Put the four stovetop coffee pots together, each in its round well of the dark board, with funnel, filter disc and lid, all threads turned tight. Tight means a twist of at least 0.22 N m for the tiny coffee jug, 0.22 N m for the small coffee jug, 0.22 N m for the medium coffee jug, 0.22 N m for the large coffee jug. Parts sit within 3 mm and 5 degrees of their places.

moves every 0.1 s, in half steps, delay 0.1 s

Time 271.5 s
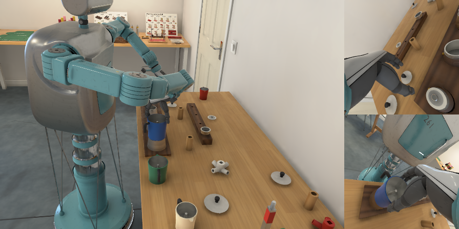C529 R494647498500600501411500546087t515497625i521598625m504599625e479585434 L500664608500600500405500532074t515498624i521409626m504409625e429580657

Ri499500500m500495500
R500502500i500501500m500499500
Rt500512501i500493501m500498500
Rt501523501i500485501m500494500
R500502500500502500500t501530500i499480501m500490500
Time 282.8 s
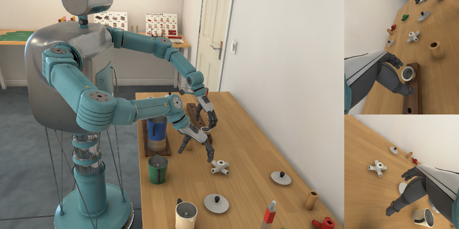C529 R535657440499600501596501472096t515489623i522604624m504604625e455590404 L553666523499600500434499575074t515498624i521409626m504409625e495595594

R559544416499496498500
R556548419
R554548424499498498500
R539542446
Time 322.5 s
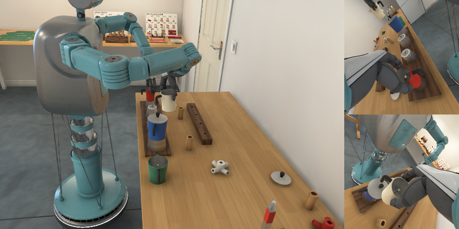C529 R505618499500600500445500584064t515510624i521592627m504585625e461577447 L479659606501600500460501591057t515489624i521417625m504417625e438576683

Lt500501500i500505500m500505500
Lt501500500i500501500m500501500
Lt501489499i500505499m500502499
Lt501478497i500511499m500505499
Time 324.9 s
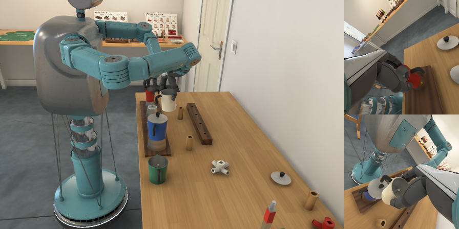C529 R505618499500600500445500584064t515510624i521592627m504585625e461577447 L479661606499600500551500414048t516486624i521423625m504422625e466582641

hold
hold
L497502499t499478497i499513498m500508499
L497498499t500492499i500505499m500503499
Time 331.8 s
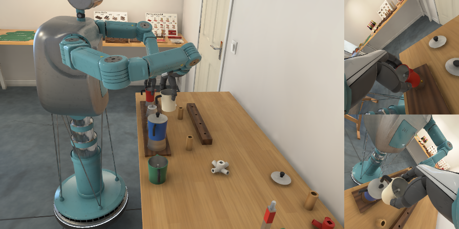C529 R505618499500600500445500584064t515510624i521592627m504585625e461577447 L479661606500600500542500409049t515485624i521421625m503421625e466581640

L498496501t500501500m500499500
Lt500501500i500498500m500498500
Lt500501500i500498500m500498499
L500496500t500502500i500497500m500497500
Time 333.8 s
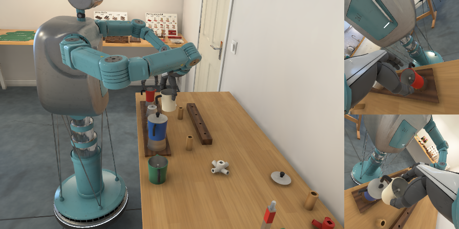C529 R505618499500600500445500584064t515510624i521592627m504585625e461577447 L479654606500600500561500579068t515495624i522412625m504412625e449582673

L498500501499398498500e442476556
L498500501499408498500
L497498499498426501500
L499498496498462501500
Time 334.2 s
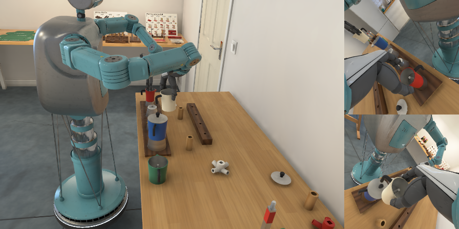C529 R505618499500600500445500584064t515510624i521592627m504585625e461577447 L479653607500600501491499600068t515495624i522412625m504412625e438576682

L499500498
hold
L500500500500500500500
hold
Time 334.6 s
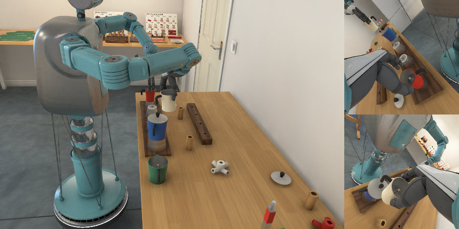C529 R505618499500600500445500584064t515510624i521592627m504585625e461577447 L479653606500600500481500598068t515495624i522412625m504412625e438575682

L500500500
L500510500t500494500i499505500m501504500
L501530502i499506500m501505500
L501548502t500494500i500506500e510522493
L500560500t500495500i500505500m500505500e513526489
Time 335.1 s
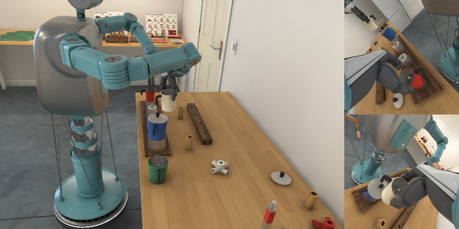C529 R505618499500600500445500584064t515510624i521592627m504585625e461577447 L479658606500600500481500598059t515490624i521416625m504416625e439578682

L500560500t500495500i500505500m500504500e515528487
L500546500t500496500i500505500m500505500e510524491
L500530500t500496500i500505500m500504500e503516497
Lt500496500i501500500m500504500e503506497
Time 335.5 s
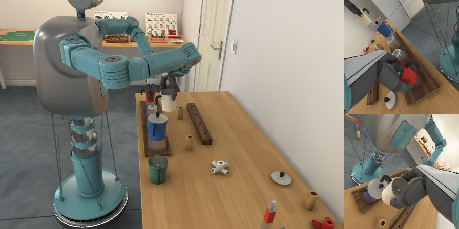C529 R505618499500600500445500584064t515510624i521592627m504585625e461577447 L479669606500600500481500598049t515485624i521422625m504421625e441583680

Lt500496500i500499500m500504500
Lt500501500m500504500
L500502500500504500500t500498500i499502500m499500500
L498508501498512501500t501483497i499512498m500504499
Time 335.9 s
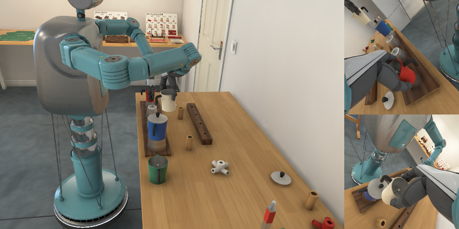C529 R505618499500600500445500584064t515510624i521592627m504585625e461577447 L479670606500600500481500598046t515484624i521421625m504425625e442583679

L498512501500524500500t502469492i499520496m500509498
L499514503500540500500t503463488i500523494m501512496
L499518503500560500500m501511497
L496524501501586502500t502463488i499523494m501513497e539534456
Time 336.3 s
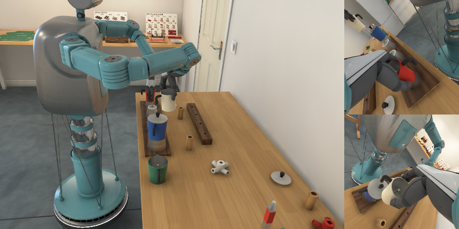C529 R505617499500600500445500584064t515510624i521592627m504585625e461577447 L479671606501600500505500600040t516481624i522425625m504426624e443589677

L496528501503606501500t503464488m500512497e555530434
L496532501503612501500e562530417
L496536501501614502500e559526410
L496536501503614501500e553520408
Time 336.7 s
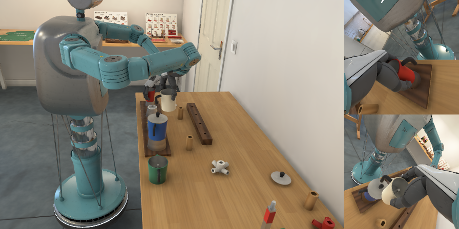C529 R505617499500600500445500584064t515510624i521592627m504585625e461577447 L479671606501600499572500569040t517481624i521426625m504426623e455592663

L496534501503614501500e544516408
L496534501503614501500e537512413
L496534499503612501500e530508421
L496534499502612499500e522504432
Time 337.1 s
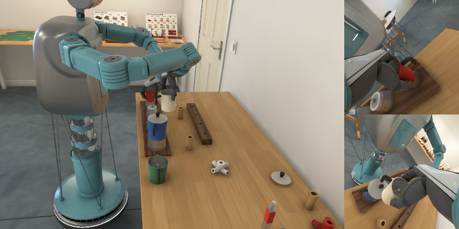C529 R505618499500600500445500584064t515510624i521592627m504585625e461577447 L479671606500600499600500502040t517482624i521426624m503427623e462592650

L494534500500614500500e516500445
L494534502501614502500e511496455
L499534503501598502500e508498466
L499534503500556500500
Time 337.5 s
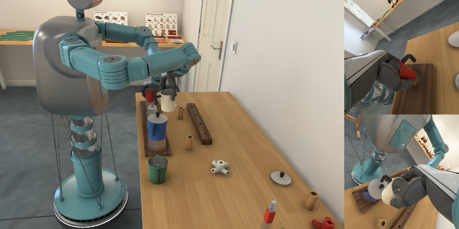C529 R504618499500600500445500584064t515510624i521592627m504585625e461577447 L478671606500600500570500428039t523481624i520425624m503428623e466588639

hold
R505500503 L503502501500498500500
hold
hold
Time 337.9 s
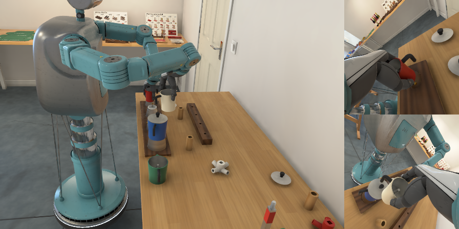C529 R505618499500600500445500584064t515510624i521592627m504585625e461577447 L479671606500600500553500415040t521481624i521425625m503427624e467586637

L500506500500502500500t500464488i500523494m501511497
R498500501
L501506502t501469491i499520495m501510498
L501504502t500486498i499508499m501504500
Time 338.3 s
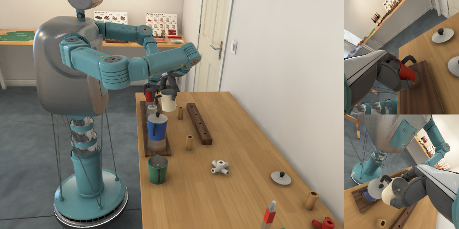C529 R505618499500600500445500584064t515510624i521592627m504585625e461577447 L479671606499600500552501415040t520481624i521425625m503427624e467587637

L501500502t500501500i500499500m500499500
Li500499500
L500498500t500501500i500498500m500498500
L500496500t500501500i500498500m500497500
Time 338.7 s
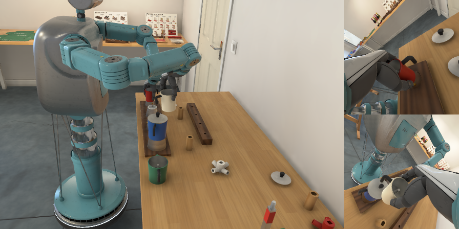C529 R505618499500600500445500584064t515510624i521592627m504585625e461577447 L479671606499600500552501415044t521483624i521423625m503426624e467586638

L500494500t500504500i500496500m500495500
L500490500t497511500i500490500m500489501
L500488500t496512500i500488500m501487501
L500486500t496508500i500492500m501491501
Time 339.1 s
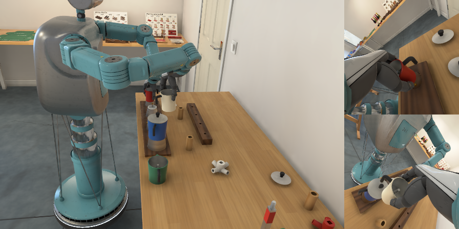C529 R505618499500600500445500584064t515510624i521592627m504585625e461577447 L479669606500600500552500415059t519491624i521416625m503417625e467585638

L500482500t497503500i500497500
L500480500
L500478500
R497498511500492500500 L500474500
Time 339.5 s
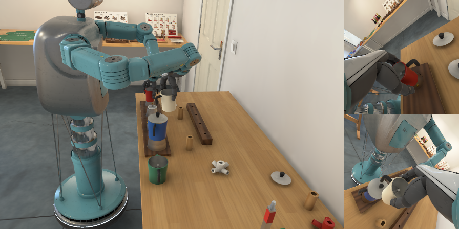C529 R505618499500600500445500584064t515510624i521592627m504585625e461577447 L479665606500600501552500415070t516496624i521410625m504411625e467583639

R493498525500480500500 L500470500
R487504550500460500500 L501464502
R481514573500444500500 L501458502500498500500e498470507
R479520584500434500500 L507452508500484500500e496468514
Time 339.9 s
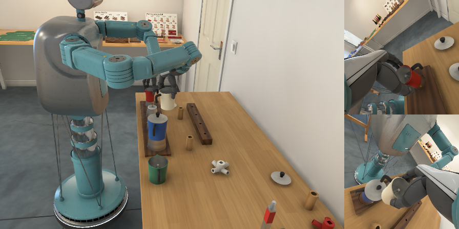C529 R503618505500600500433500574064t515510624i521592627m504585625e465577451 L479659606500600500552500415070t516496624i521410625m504411625e466579640

R475522586500432500500 L514448519500462500500e493472523
R475524588500432500500 L520462529500444500500e489488533
R475524588500432500500 L524482534500432500500e488502535
R475524588500432500500e542500598 L524498536500426500500e489512533
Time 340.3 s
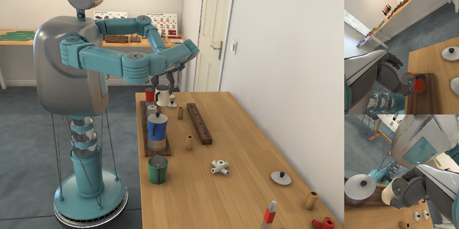C529 R498623523500600500405500532064t515510624i521592627m504585625e477579467 L482648610500600500572500431070t516496624i521410625m504411625e465574645

R477524587500432500500e535480602 L526502536500424500500e488514533
R477526587500432500500e526466609 L527504538500424500500e488514533
R477528585500434500500e517470614 L527506538500426500500e486514534
R477530585500434500500e507476615 L526508536500426500500e484516535
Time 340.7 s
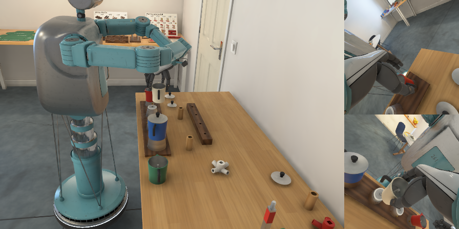C529 R493629542500600500402500480064t515510624i521592627m504585625e484576490 L487648618500600500598500480070t516496624i521410625m504411625e462577652

R476534583502434499500e499490616 L526510536500426500500e480514538
R476538583502434499500e491508610 L525510538499426498500e479514540
R477542581500436500500e483528604 L525510538499426498500e477512541
R481554571500444500500e480556588 L526510536500426500500e474510538
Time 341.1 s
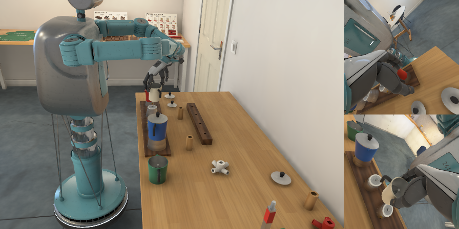C529 R487637563500600500428500431064t515510624i521592627m504585625e483576521 L493650627500600500590500543070t516496624i521410625m504411625e457580662

R483564560502452499500e476574571 L526510536500426500500e473508540
R491560537501470497500e480560544 L526510536500426500500e469506541
R496546514 L525508534500428500500
R499526503502498499500 L519506527500442500500
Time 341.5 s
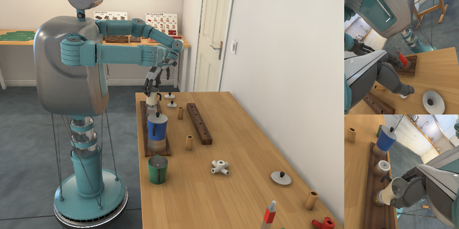C529 R484649573500600500450500413064t515510624i521592627m504585625e479587531 L498652634499600500559500581070t516496624i521410625m504411625e452582668

R500510500 L514504519499460498500
L507504510501480497500
L501502504500494500500
hold
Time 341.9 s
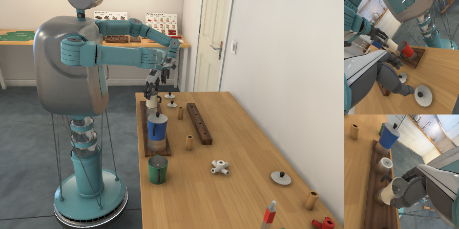C529 R484652574500600500451500413064t515510624i521592627m504585625e479589531 L501654639500600500530500595070t516496624i521410625m504411625e448583674

hold
R495498491499502490500
R492500482499502484500
R491502480506502486500e513504462
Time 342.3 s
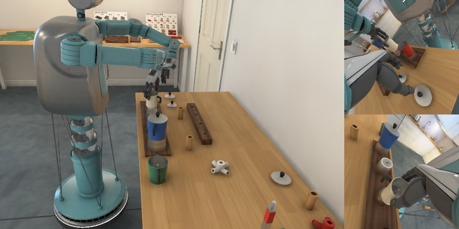C529 R484652573503600500451502413064t515510624i521592627m504585625e479588530 L501654639500600500530500595070t516496624i521410625m504411625e448583674

R493504485512500490500e511516457
R495508491509500495500
R499510496
R501506504t499508500m501491499
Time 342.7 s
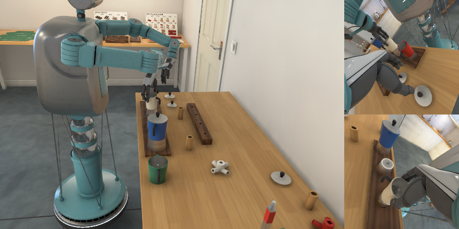C529 R483653570511599506451511414064t515510624i521592627m504585625e481591523 L501654639500600500530500595070t516496624i521410625m504411625e448583674

R504502507
R506502511492500502500
R506502513485500507500
R506504513484498509500
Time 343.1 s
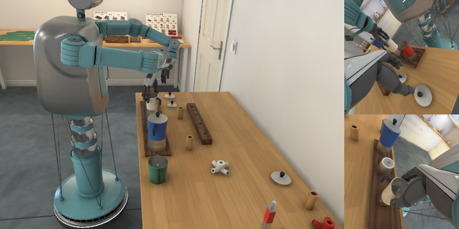C529 R483654571509600502450507413064t515509625i521592627m505585625e480592528 L501653639500600500530500595070t516496624i521410625m504411625e448583674

R506504511486498509500
R504504505491500505500
R500504500
R499504498
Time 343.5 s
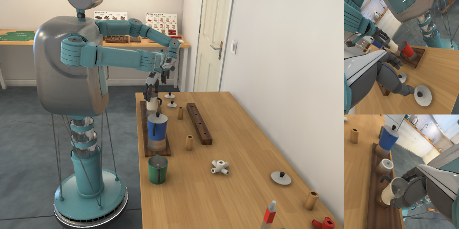C529 R484655573504600493451496413064t515509625i521592627m505585626e477593534 L501654639500600500530500595070t516496624i521410625m504411625e448583674

hold
hold
R500500500501500502500t500507500m500494499
R500498500503500503500t500502500m500498500
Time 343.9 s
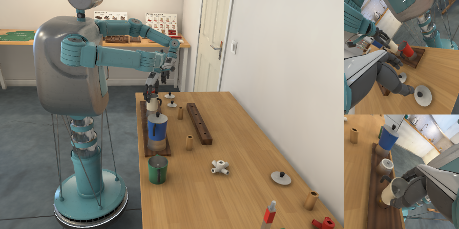C529 R484656573504600494451497413065t515509625i521592627m505585626e477593534 L501654639500600500530500595070t516496624i521410625m504411625e448583674

R500500500506500505500t500499500m500501500
R499500498508500504500t500499500i500502500m500501500
R497500499506500505500t500498500i500503500m500501500
R498500501505500503500t500497500i500503500m500502500
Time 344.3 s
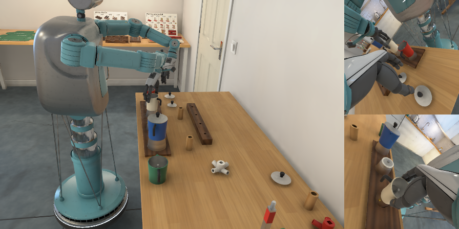C529 R484656573501600498451499413068t515508625i521595627m505587626e478593531 L501654639500600500530500595070t516496624i521410625m504411625e448583674

Rt500497500m500503500
R500500500501500502500t500497500m500503500
Rt500495500i500502500m500505500
Rt500495500i500503499
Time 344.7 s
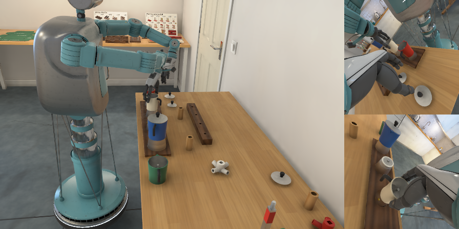C529 R484656573500600500451500413073t515505625i521596627m505590626e478593531 L501654639500600500530500595070t516496624i521410625m504411625e448583674

Rt500502500m499497500
hold
Ri500508498
Rt500504500m500495500
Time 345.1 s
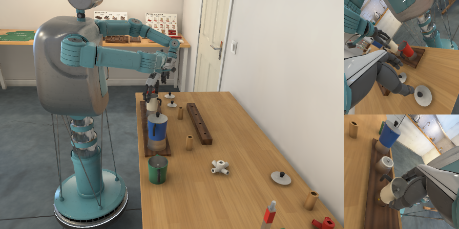C529 R484656573500600500451499413072t515505625i521597627m504588626e478593531 L501654639500600500530500595070t516496624i521410625m504411625e448583674

Rm500495500
Rt500503500m500495500
Rt500503500m500500499
Rt500499500m500499499
Rt500509500i500494502m500496499
Rt501519498i500487503m501492499
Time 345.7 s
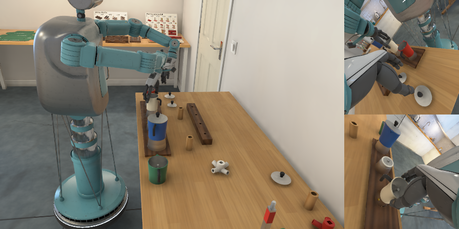C529 R484656573500600500451499413072t515508625i521603625m504586625e478593531 L501654639500600500530500595070t516496624i521410625m504411625e448583674

Rt501526496i500483503m501490498
Rt501523497m501489498
Rt501524496i500490501m500484498
hold
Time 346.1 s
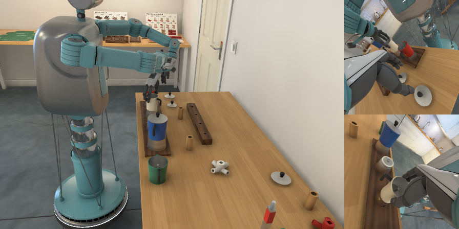C529 R484656573500600500451500413061t516513624i521591628m504586625e478593531 L501654639500600500530500595070t516496624i521410625m504411625e448583674

hold
hold
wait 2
R499502498500502500500
R499502498500510500500
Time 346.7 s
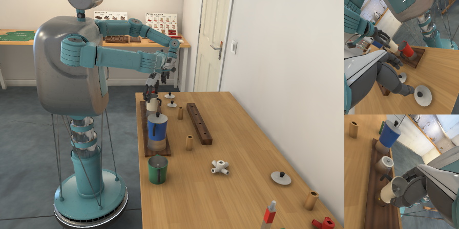C529 R484656573500600500451500413061t516512625i521590628m504585626e478593531 L501654639500600500530500595070t516496624i521410625m504411625e448583674

R500504500500520500500
R502506499500536500500
R501508497500552500500
R499510498500576500500e509514468
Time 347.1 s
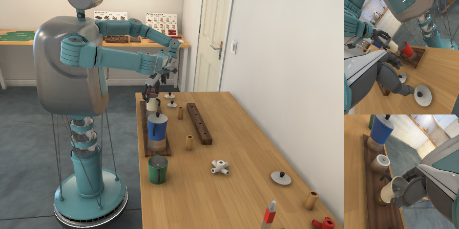C529 R484656573500600500434500425061t515512625i521590628m503585626e478594530 L501654639500600500530500595070t516496624i521410625m504411625e448583674

R499512498500598500500e513518448
R499512498500608500500e512524427
R499512496501610502500e511526410
R497512497501608502500t501526495i499495500e506526401
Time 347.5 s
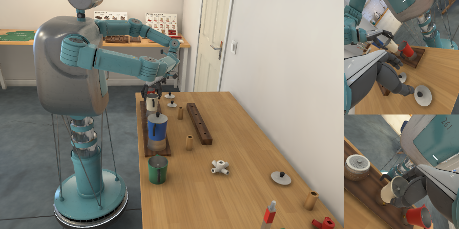C529 R484657573501600500400501496060t515511624i521589628m503584625e482598514 L501653639500600500530500595070t516496624i521410625m504411625e448583674

R497512499501608502500e500524395
R497512499501610502500e491522394
R496512499501608502500e486516397
R496512499501606502500e483508407
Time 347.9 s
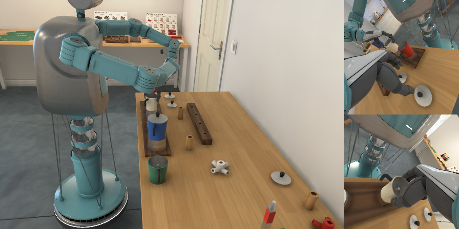C529 R484657572501600500428501569059t515512624i521589628m503584625e481601492 L501653638500600500530500595070t516496624i521410625m504411625e448583674

R496510501501604502500e483500419
R496510501501598502500e478512436
R496510501503592501500e471538455
R496512501503592501500e470546472
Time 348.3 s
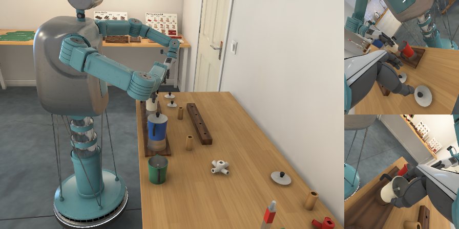C529 R484657572501600499485501599059t515512624i521589628m503584625e478602480 L501653638500600500530500595070t516496624i521410625m504411625e448583674

R497512503503594501500e475548489
R497510503503596501500e478554509
R499510504503602501500
R501510504502606499500
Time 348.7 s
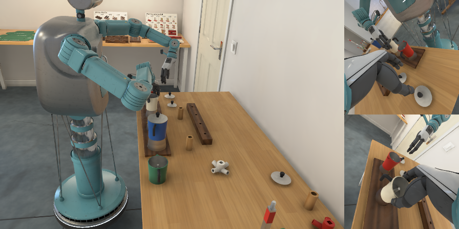C529 R483657572500600500560500580059t514512624i521589628m503584625e472614480 L501653638500600500530500595070t516496624i521410625m504411625e448583674

R501510504500608500500
R501510504500602500500e484550587
R503510501501576497500e486534569
R503510501499552498500t503525496e489524550
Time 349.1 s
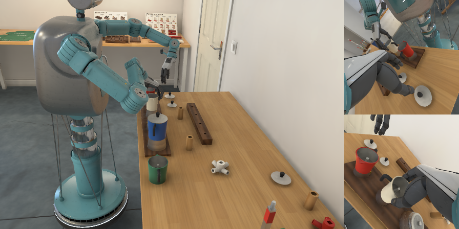C529 R483657573500600500597500522059t514512624i521589628m503584625e469624496 L501653639500600500530500595070t516496624i521410625m504411625e448583674

R503510501499542498500e489520543
R503510501499542498500e490514541
R501508504500540500500e525466534
R503508501500526500500e540444521
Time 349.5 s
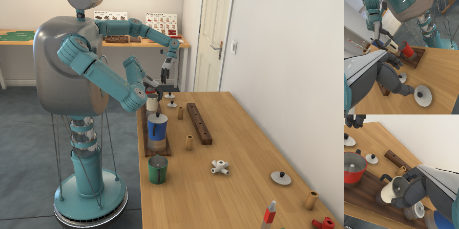C529 R483657573500600500600500492059t514512624i521589628m503584625e470624504 L501653639500600500530500595070t516496624i521410625m504411625e448583674

R504510499499512498500e523466507
hold
hold
R504502501t503522498i499496501m501488498
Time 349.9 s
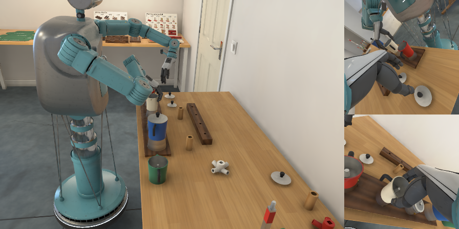C529 R483657573500600500599500487059t514512624i521589628m503584625e473619505 L501653639500600500530500595070t516496624i521410625m504411625e448583674

R503498501t501509499i500498500m501495499e509486501
R503498501t499500500i500499500m500501500e511480501
R503496501t500499500i500501500e511482501
R502484499t500499500i500502500m500502500e516474503
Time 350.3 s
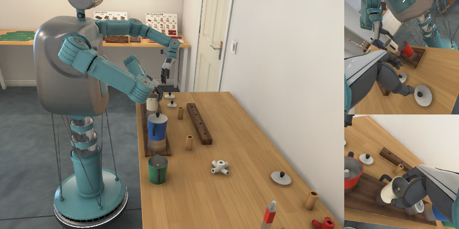C529 R483657573500600500599500487063t514510624i521590628m503585626e475616505 L501653639500600500530500595070t516496624i521410625m504411625e448583674

R500472500500498500500t500499500i500503500m500502500e520462504
R503466501498492501500t500496500i500505500m500505500e521456500
R503468501498482501500t501489500i500509499m501508500e518462490
R502480499500466500500t501489500i500508498e514470470
